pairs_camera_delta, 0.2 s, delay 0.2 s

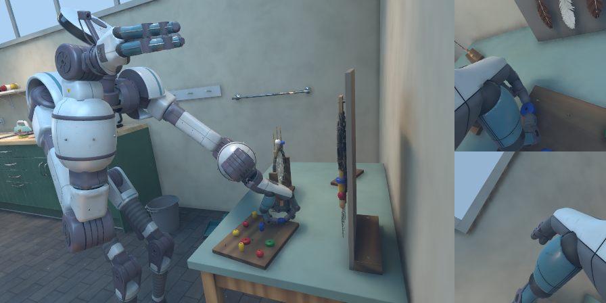R -109 -231 557, 98 -19 10, 16 32 -94, 119, tips 21 -14 152, 30 130 154, 6 130 155. L 180 236 932, 13 96 25, -95 20 -25, 9, tips 24 -36 133, 26 -77 135, 8 -55 82. Base. Camera 501, -13 -96 -25

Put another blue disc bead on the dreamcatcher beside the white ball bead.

R: position x=+0 y=+0 z=+0 thumb thumb_x=+0 thumb_y=+0 thumb_z=+0 index index_x=+0 index_y=+0 index_z=+0 middle middle_x=+0 middle_y=+0 middle_z=+0 | L: position x=-5 y=-48 z=-4 rotation rx=+0.7 ry=+1.3 rz=+0.6 grip=-9 thumb thumb_x=+1 thumb_y=-5 thumb_z=-2 index index_x=+0 index_y=+5 index_z=-2 middle middle_x=+0 middle_y=-1 middle_z=-3 | base forward=+0 left=+0 turn_left=+0.0
